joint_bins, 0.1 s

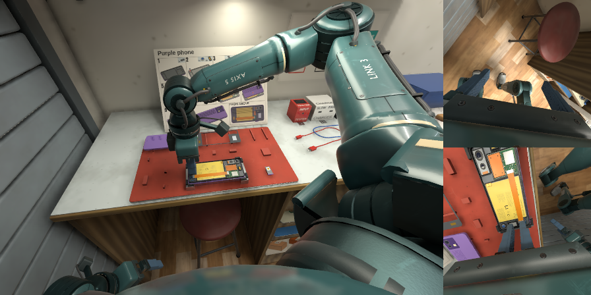R joints 116 44 -121 114 -78 72 2, 410 -182 924, 0 0 -100, -88 47 0, 13. L joints 6 24 -41 113 -147 80 -130, 325 54 689, 10 -38 -92, 4 -92 38, 110. Torso joints 355. Base. Head -37 42. Camera 97 -50 1290, 60 -45 -67, -60 -80 0

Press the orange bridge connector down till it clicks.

128 128 128 128 128 128 128 30 128 128 128 128 128 128 128 255 128 128 128 128 128 128
